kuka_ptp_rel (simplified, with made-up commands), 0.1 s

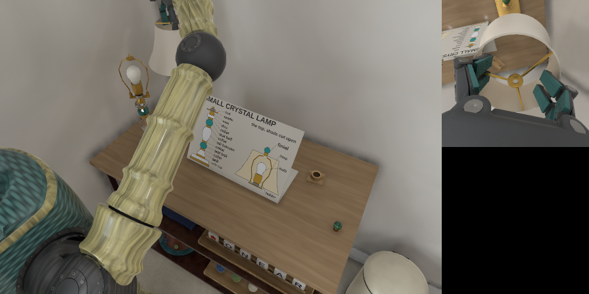R joints 116 -4 84 48 115 101 -99, 851 198 466, 0 1 -100, 48 88 1, 91. Torso joints 560. Base. Camera 30 -544 943, 58 40 -71, 54 -84 -3

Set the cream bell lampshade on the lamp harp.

PTP_REL {A1 1.14, A2 0.44, A3 0.44, A4 -0.30, A5 0.39, A6 1.65, A7 -0.86}
GRIP(92.8)
